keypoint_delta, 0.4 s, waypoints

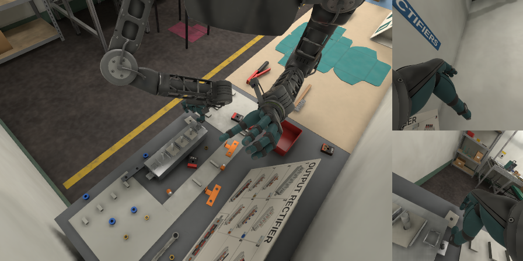R 4 787 634, -8 99 -9, -73 0 68, 32, tips 16 14 108, 16 79 109, 6 44 74, -10 40 66. L 92 411 270, -82 15 -55, -27 75 61, 96, tips 15 12 123, 21 -106 124, 4 -106 125, -13 -107 122. Base. Camera 805, 2 81 58, 100 -3 0

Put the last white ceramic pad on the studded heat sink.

R498526498503500496496501502t500500500i500500500m500500500r500500500 L500500500m500500500 B500500500
